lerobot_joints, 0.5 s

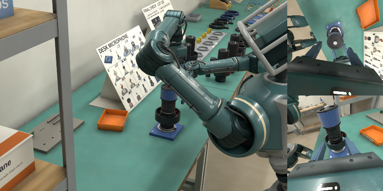R joints 82 40 -90 95 -22 52 -83, 426 11 112, -28 92 -26, 96 29 0, 62. L joints 132 25 -102 93 -52 95 -36, 404 77 239, 0 1 -100, 98 -21 0, 82. Torso joints 245. Base. Camera -403 1163 795, 59 -68 -43, -75 -66 3
{"right_j1.pos": 82.5, "right_j2.pos": 40.5, "right_j3.pos": -89.5, "right_j4.pos": 95.2, "right_j5.pos": -21.9, "right_j6.pos": 52.4, "right_j7.pos": -83.4, "right_grip.pos": 56, "left_j1.pos": 131.8, "left_j2.pos": 24.7, "left_j3.pos": -102.0, "left_j4.pos": 93.1, "left_j5.pos": -52.2, "left_j6.pos": 95.2, "left_j7.pos": -36.4, "left_grip.pos": 75, "t1.pos": 244.8, "forward.pos": 0.0, "left.pos": 0.0, "turn_left.pos": 0.0}

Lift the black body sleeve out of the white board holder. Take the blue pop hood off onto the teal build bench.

{"right_j1.pos": 81.6, "right_j2.pos": 35.9, "right_j3.pos": -90.2, "right_j4.pos": 96.8, "right_j5.pos": -23.8, "right_j6.pos": 46.3, "right_j7.pos": -81.7, "right_grip.pos": 56, "left_j1.pos": 129.1, "left_j2.pos": 25.8, "left_j3.pos": -103.2, "left_j4.pos": 97.4, "left_j5.pos": -54.9, "left_j6.pos": 91.3, "left_j7.pos": -34.7, "left_grip.pos": 75, "t1.pos": 244.8, "forward.pos": -0.2, "left.pos": 0.1, "turn_left.pos": 0.0}
